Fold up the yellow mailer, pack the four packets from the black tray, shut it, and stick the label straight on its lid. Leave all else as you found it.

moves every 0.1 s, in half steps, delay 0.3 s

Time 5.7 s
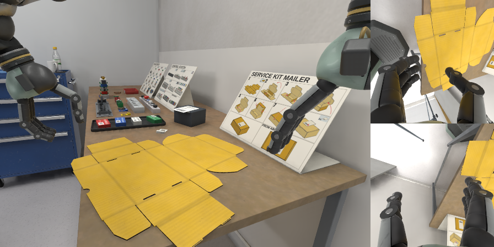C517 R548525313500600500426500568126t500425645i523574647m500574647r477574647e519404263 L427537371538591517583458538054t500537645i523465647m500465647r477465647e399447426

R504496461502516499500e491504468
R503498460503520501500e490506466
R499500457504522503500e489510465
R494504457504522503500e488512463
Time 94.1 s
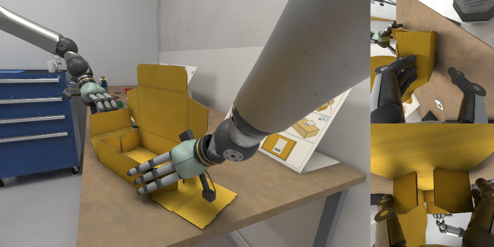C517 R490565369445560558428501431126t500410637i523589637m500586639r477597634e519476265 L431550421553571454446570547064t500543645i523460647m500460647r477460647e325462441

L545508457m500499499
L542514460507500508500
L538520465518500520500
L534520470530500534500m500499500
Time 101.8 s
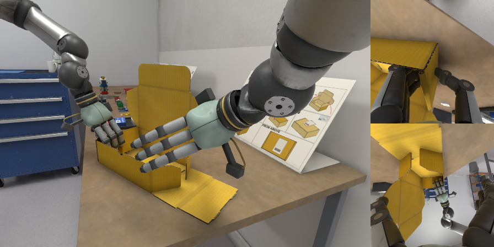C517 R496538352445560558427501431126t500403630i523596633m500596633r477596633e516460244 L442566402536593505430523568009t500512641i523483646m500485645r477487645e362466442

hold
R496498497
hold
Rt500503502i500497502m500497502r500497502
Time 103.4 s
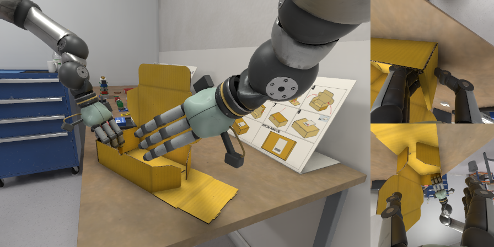C517 R495535352445560558427499431126t500425645i523573646m500574647r477574647e515459242 L442566402536593505430523568008t500511641i523484646m500486645r477488645e362466442

R492500551456534524500t500509500i500489500m500489500r500489500e520510569
R484502550459536525500t500507500i500489500m500489500r500489500e517510568
R474502549464534522500t500506500i500489500m500489500r500489500e513512559
R465502547471532521500t500506500i500489500m500489500r500489500e509516552
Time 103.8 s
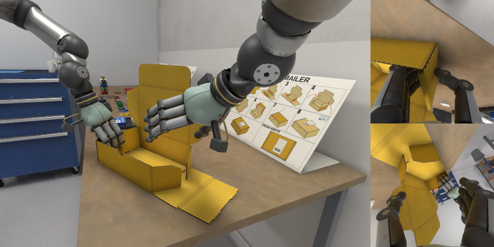C517 R495536361446567551417468455109t500435645i523561647m500562647r477562647e519462254 L442566402536593505430523568008t500511641i523484646m500486645r477488645e363466442

R460502543475532521500t500507499i500489500m500489500r500489500e505516541
R459500541478530519500t500508499i500488500m500489500r500489500
R458500540480528518500t500509500i500488500m500489500r500488500
R459500541480530518500t500510500i500488500m500488500r500488500
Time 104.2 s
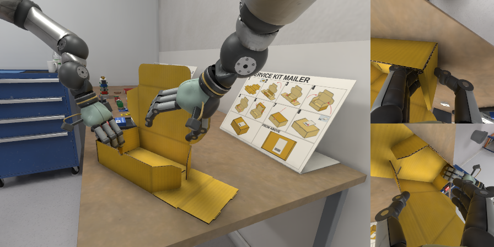C517 R490537372446570546417445488088t500443646i523548647m500549647r477549647e522464266 L442566402536593505430523568007t500511641i523484646m500486645r477488645e363466442

R457502542478530519500t500511500i500488500m500488500r500488500
R457502542480528518500t500510500i500488500m500488500r500488500 Lt500484493i500515493r500514493
R459500541481528515500t500510500i500495500m500494500r500494500
R461500540481526515500t500510500i500495500m500494500r500494500
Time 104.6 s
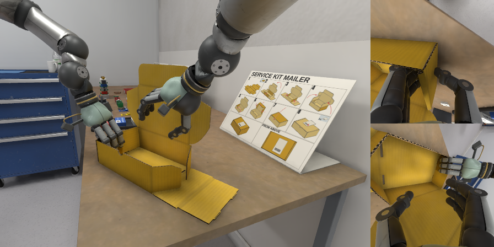C517 R482537381447570547427434516066t500452645i523534647m500536647r477535647e522468274 L442566402536593505430523568007t500511641i523484646m500486645r477488645e363466442

R461502540486522512500t500511500
R461502540491516508500t500512500
R460502539496510505500t500504499i500498499m500497499r500497499
R460502536t500513496i500493498m500492498r500493498e491508546
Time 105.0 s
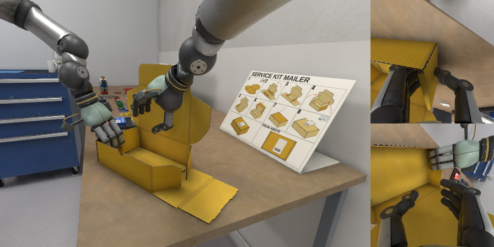C517 R473538391447571547442429541044t500463645i523525647m500525647r477525647e522473284 L442566402536593505430523568007t500511641i523484646m500486645r477488644e363466442

R462502535500504500500t500503500i500499500m500499500r500500499 Lt500485494m500514493
R461500538503504501500t500502500m500500499r500501500
R461502538506504506500t500510498i500496499m500497499r500497499
R463500537509504509500t500501501i500502501m500502501r500502501
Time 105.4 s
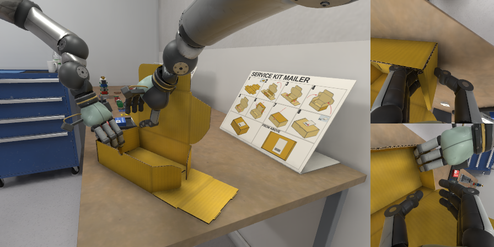C517 R465539400448571548448429548030t500473644i523521646m500521646r477520646e520476293 L442566402536593505430523568007t500511641i523484646m500486645r477488644e363466442

R464500538514506513500m500503501
R467502539519506517500
R467502539520506519500
R469502538520506519500i500501500
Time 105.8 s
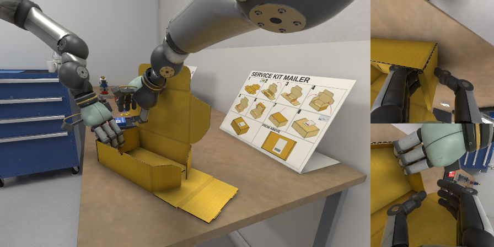C517 R457539408447567552453426547021t500480643i523519646m500519646r477519646e517480300 L442566402536593505430523568007t500511641i523485646m500486645r477488644e363466442

R470510533515506515500t500499500
R474518524509504509500
R484514512
R495504503
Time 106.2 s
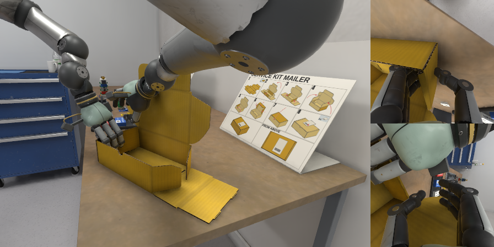C517 R450540418442552563465415538027t500477645i523522647m500522647r477522647e513489301 L442566402536593505430523568007t500511641i523485646m500486645r477488644e363466442

R499500498
hold
hold
hold
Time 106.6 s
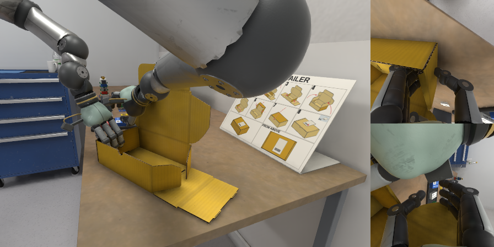C517 R446542421441547566469412535028t500476645i523522647m500522647r477522647e510493303 L442566402536593505430523568007t500511641i523485646m500486645r477488644e363466442

Lt500486495m500514493r500515493
hold
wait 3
R499498498
hold
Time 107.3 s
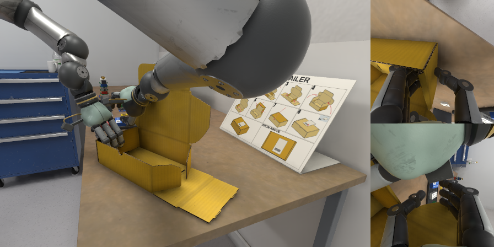C517 R446543421441547566469412535028t500476645i523522647m500522647r477522647e510494303 L442566402536593505430523568007t500511641i523485646m500486645r477488644e363466442

hold
R503502496 L498508497
R506506494e503494498 L498514497
R509508492 L496518497
R510506494 L496520497
Lt500481490i500512496m500511496r500510497
R502502499 L498518497
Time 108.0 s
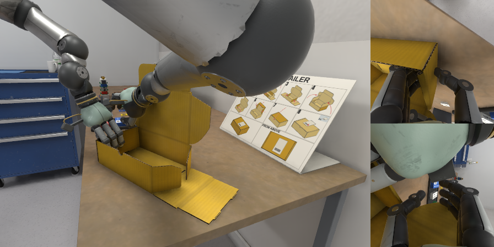C517 R447543420441547566469412535028t500476645i523522647m500522647r477522647e510493302 L442566402536593505430523568006t500511641i523485645m500487645r477488644e363466442

hold
Lt500483491i500512496m500512496r500511496
hold
R499498498
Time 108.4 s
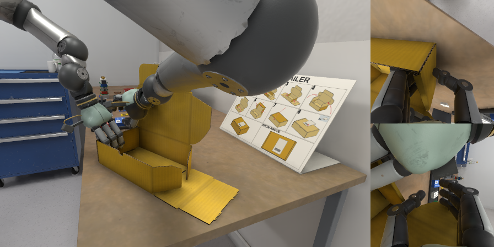C517 R448544420441547566469412535028t500476645i523522647m500522647r477522647e510493301 L442567403536593505430523568002t500508639i523487645m500488644r477488644e362467442

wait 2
R499510498
R501520497
R502522499
R502518499
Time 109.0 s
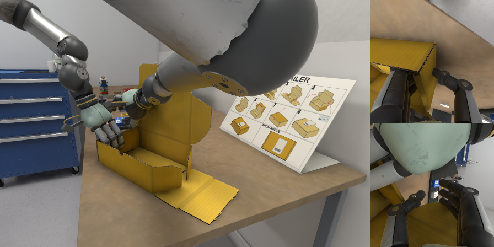C517 R448544420441547566469412535028t500476645i523522647m500522647r477522647e510493301 L442567403536593505430524568002t500508639i523487645m500488644r477488645e362467442

R499516498
R499522498
R500526500t500495501
R498530501t500492502
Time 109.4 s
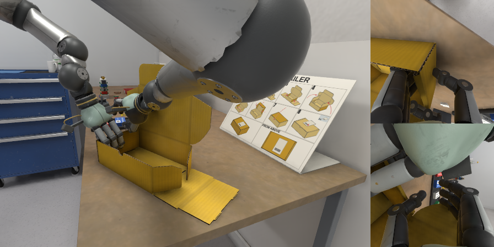C517 R448548420441547566469412535025t500479644i523522647m500522647r477522647e509494302 L442567403536593505430524568002t500508639i523487645m500488645r477489645e362467442

R498528501501500502500t500489503
Rt500486504
Rt500483504
Rt500481504
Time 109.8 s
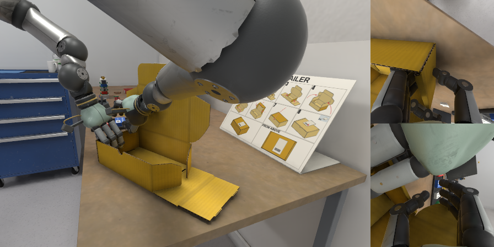C517 R448549419442548566468412535018t500486642i523522647m500522647r477522647e509495302 L442567403536593505430523568002t500508639i523487645m500488645r477489645e362467442

Rt500479504
Rt500477504
Rt500476504
Rt500476504
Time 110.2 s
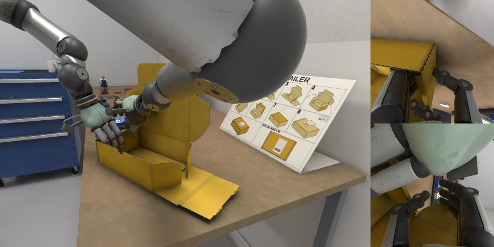C517 R448549420442548566468412536019t500485642i523522647m500522647r477522647e509495302 L442567403536593505430524568002t500508639i523486645m500488645r477489645e362467442

Rt500476504
Rt500476503
R499526498t500476502i500501500m500501500r500501500 Lt500488495i500510496m500510496r500509496
R497510499t500472501i500504500m500504500r500505500 Lt500496499i500504499m500503499r500503499
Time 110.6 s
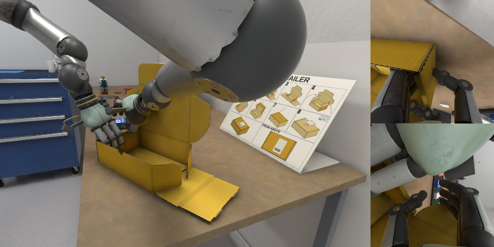C517 R448549420442548566467412536024t500480644i523522647m500522647r477522647e509495302 L442567403536593505430523568002t500507638i523486645m500487645r477488645e362467442

R494492501t500468500i500508500m500508500r500508500 Lt500501500i500499500m500499500r500499500
R494478501t500467498i500510500m500510500r500510500
R495468498t500470496i500511500m500511500r500511500 Lt500501500i500499500
R498476497t500476495i500511500m500511500r500511500 Lt500501501m500499500r500500499
